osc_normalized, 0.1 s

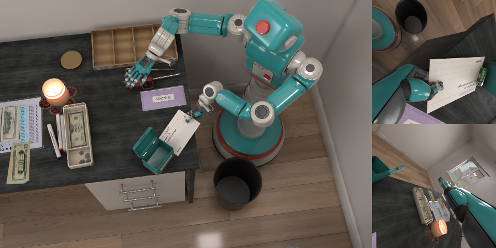R 445 -292 981, 33 -3 -94, 94 -8 33, 21, tips 37 68 49, 18 97 62, 3 101 68, -11 96 64, -27 82 55. L 400 -126 779, 88 -40 -26, 17 -25 95, 0, tips 10 -28 81, 14 -33 83, 4 -31 82, -9 -28 80, -17 -30 72. Camera 912 260 2253, -31 -24 -92, -61 79 0

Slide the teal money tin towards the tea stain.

[0.000, 0.000, 0.000, 0.000, 0.000, 0.000, 0.34, 0.000, 0.000, 0.000, 0.000, 0.000, 0.000, 0.000, 0.000, 0.000, 0.000, 0.000, 0.000, 0.000, 0.000, 0.000, 0.000, 0.007, 0.004, 0.005, -0.042, -0.005, 1.00, 0.000, 0.000, 0.000, 0.000, 0.000, 0.000, 0.000, 0.000, 0.000, 0.000, 0.000, 0.000, 0.000, 0.000, 0.000]
